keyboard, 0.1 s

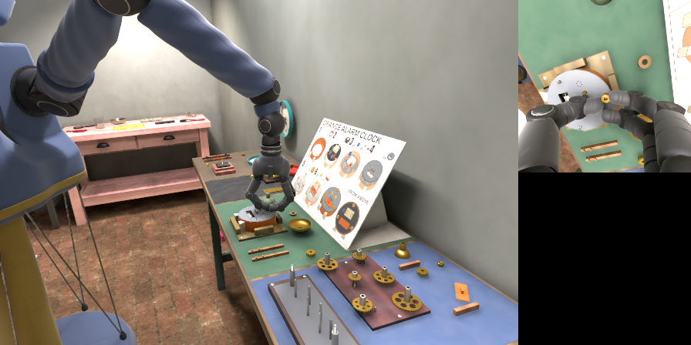R 12 430 925, -5 100 0, 100 5 -8, 2, tips 0 -14 159, 15 15 160, -15 6 157. Base. Camera 1281, -2 32 95, 100 6 0

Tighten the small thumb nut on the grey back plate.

> d1 q10 z8 thumb 0 -2 0 index 0 2 0 middle 0 2 0
